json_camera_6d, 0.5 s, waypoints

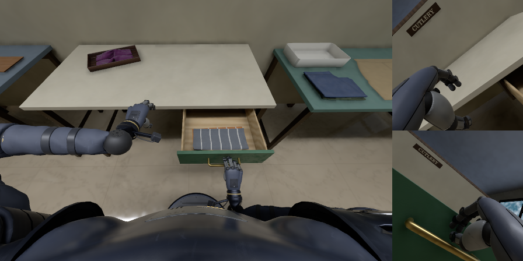R 149 153 654, 0 -52 85, 0 -85 -52, 3, tips 15 38 124, 24 55 126, 6 56 125, -10 40 66, -21 39 60. L -198 -61 574, 3 4 100, -5 100 -4, 60, tips 15 -9 125, 23 -84 126, 6 -84 126, -10 -40 66, -22 -39 60. Base. Head 0 57. Camera 1403, 0 -54 -84
{"right": {"position": [0.149, 0.153, 0.654], "rotation": [-1.000, 0.004, -0.002, -0.002, -0.854, -0.520], "gripper": 0.003, "thumb": [0.015, 0.038, 0.124], "index": [0.024, 0.055, 0.126], "middle": [0.006, 0.056, 0.125], "ring": [-0.010, 0.040, 0.066], "little": [-0.021, 0.039, 0.060]}, "left": {"position": [-0.198, -0.061, 0.574], "rotation": [0.998, 0.050, -0.030, -0.051, 0.998, -0.043], "gripper": 0.060, "thumb": [0.015, -0.009, 0.125], "index": [0.023, -0.084, 0.126], "middle": [0.006, -0.084, 0.126], "ring": [-0.010, -0.040, 0.066], "little": [-0.022, -0.039, 0.060]}, "base": [0.000, 0.000, 0.000], "head": [0.000, 1.001]}

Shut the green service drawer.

{"right": {"position": [0.150, 0.153, 0.656], "rotation": [-1.000, 0.004, -0.002, -0.002, -0.854, -0.520], "gripper": 0.003, "thumb": [0.015, 0.038, 0.124], "index": [0.024, 0.055, 0.126], "middle": [0.006, 0.056, 0.125], "ring": [-0.010, 0.041, 0.065], "little": [-0.021, 0.039, 0.060]}, "left": {"position": [-0.198, -0.061, 0.574], "rotation": [0.998, 0.050, -0.030, -0.051, 0.998, -0.043], "gripper": 0.060, "thumb": [0.015, -0.009, 0.125], "index": [0.023, -0.084, 0.126], "middle": [0.006, -0.084, 0.126], "ring": [-0.010, -0.040, 0.066], "little": [-0.021, -0.039, 0.060]}, "base": [0.000, 0.000, -0.001], "head": [0.000, 1.000]}
